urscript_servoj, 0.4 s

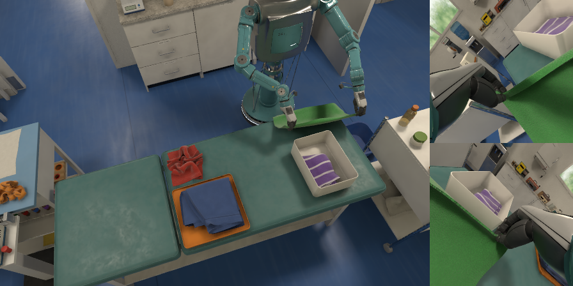R joints 75 30 -83 71 35 -49 59, 675 -195 842, 13 0 -99, 99 0 13, 0, tips 12 45 122, 22 52 125, 3 55 125. L joints 64 20 -54 55 29 -50 33, 712 210 842, 13 0 -99, -99 1 -13, 1, tips 8 -42 122, 17 -57 125, 4 -59 125. Torso joints 291. Base. Camera 1540 -811 2253, -54 10 -84, 29 96 -7
servoj([1.3022, 0.5268, -1.4476, 1.2375, 0.6055, -0.8583, 1.0279]) # right
rq_move(255) # right
set_thumb([0.012, 0.045, 0.122]) # right
set_index([0.022, 0.052, 0.125]) # right
set_middle([0.003, 0.055, 0.125]) # right
servoj([1.1246, 0.3516, -0.9343, 0.9676, 0.4997, -0.8736, 0.5835]) # left
rq_move(252) # left
set_thumb([0.008, -0.042, 0.122]) # left
set_index([0.017, -0.057, 0.125]) # left
set_middle([0.004, -0.059, 0.125]) # left
set_torso([0.291])
set_base([0.000, 0.000, 0.0000])

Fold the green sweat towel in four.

servoj([1.3005, 0.5258, -1.4457, 1.2295, 0.5999, -0.8506, 1.0283]) # right
set_thumb([0.019, 0.070, 0.109]) # right
set_index([0.019, 0.034, 0.116]) # right
set_middle([0.004, 0.044, 0.120]) # right
servoj([1.1285, 0.3475, -0.9329, 0.9532, 0.4970, -0.8603, 0.5787]) # left
rq_move(255) # left
set_thumb([0.019, -0.067, 0.110]) # left
set_index([0.020, -0.038, 0.116]) # left
set_middle([0.005, -0.049, 0.120]) # left
set_base([0.000, 0.000, -0.0001])
